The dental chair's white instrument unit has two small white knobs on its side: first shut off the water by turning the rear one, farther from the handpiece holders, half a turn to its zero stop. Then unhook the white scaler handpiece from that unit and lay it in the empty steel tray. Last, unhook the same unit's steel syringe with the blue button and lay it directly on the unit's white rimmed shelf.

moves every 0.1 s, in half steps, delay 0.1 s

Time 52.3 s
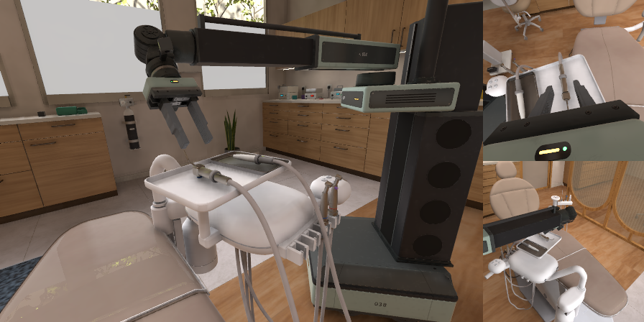C517 R474521365542579455427500432047e469467407

R500456500e501456496
R500468500e504464495
hold
hold
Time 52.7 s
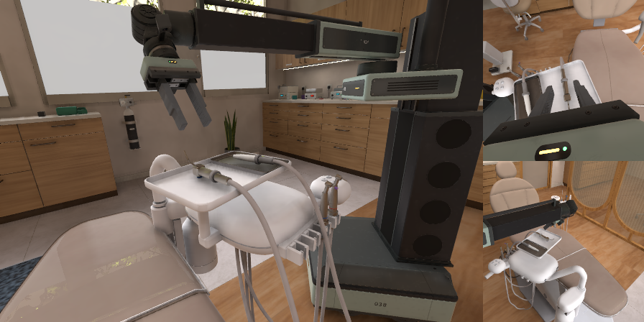C517 R474513365541580456427500432047e469459406

hold
hold
hold
hold
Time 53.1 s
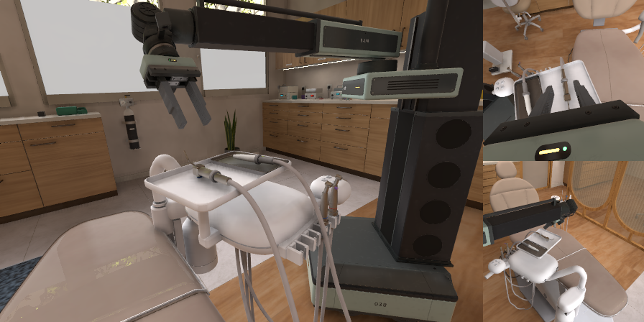C517 R474513365541580456427500432047e469459406

hold
hold
hold
hold
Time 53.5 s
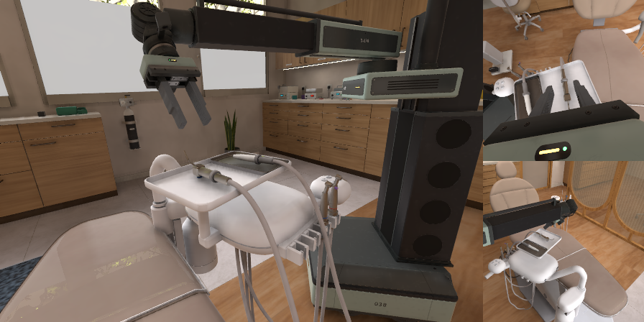C517 R474513365541580456427500432047e469459406

hold
hold
hold
hold
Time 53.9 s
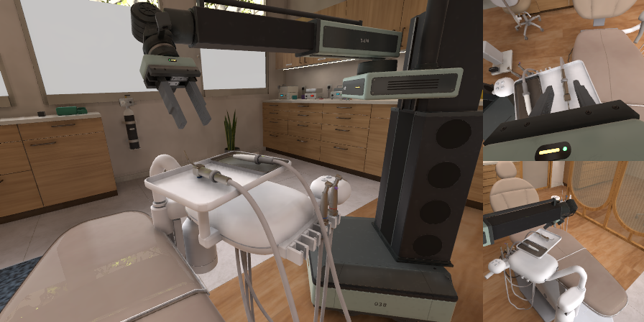C517 R474513365541580456427500432047e469459406

done
